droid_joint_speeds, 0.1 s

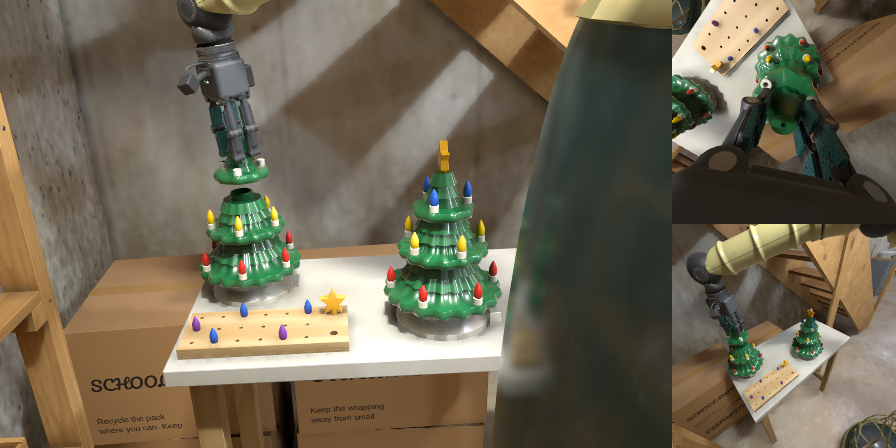R joints 122 -4 32 55 -32 -75 111, 944 31 279, 2 -11 -99, 98 18 0, 39. Torso joints 620. Base. Camera -21 276 504, 85 -37 -36, -42 -91 -6

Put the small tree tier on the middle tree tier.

[-0.03, -0.03, -0.01, -0.01, 0.00, 0.03, 0.01, 0.74, 0.000, 0.000, 0.000, 0.00]
